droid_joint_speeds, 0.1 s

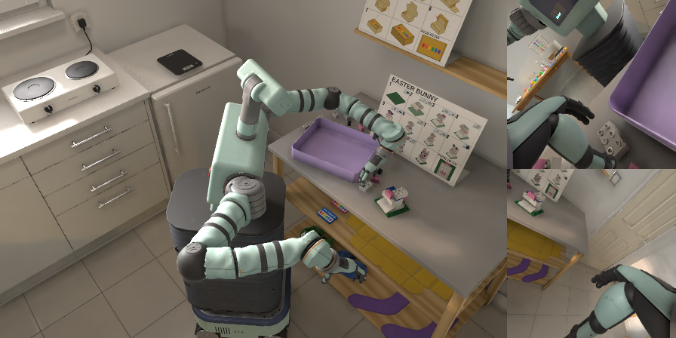R joints 106 135 -92 132 115 -59 26, 378 -420 212, 0 0 -100, 99 17 0, 81, tips 13 -10 103, 18 89 104, 3 90 105. L joints 82 47 -70 73 153 -103 -64, 520 134 52, 0 0 -100, 70 71 0, 60, tips 13 -3 104, 18 -76 105, 3 -76 105. Torso joints 176. Base. Camera 245 -1100 1298, -10 71 -70, 99 9 -5

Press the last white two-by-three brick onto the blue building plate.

[0.00, 0.00, 0.00, 0.00, 0.00, 0.00, 0.00, 0.00, 0.000, 0.000, 0.000, 0.000, 0.000, 0.000, 0.000, 0.000, 0.000, 0.00, 0.00, 0.00, 0.00, 0.00, 0.00, 0.00, 0.25, 0.000, 0.000, 0.000, 0.000, 0.000, 0.000, 0.000, 0.000, 0.000, 0.000, 0.000, 0.000, 0.00]
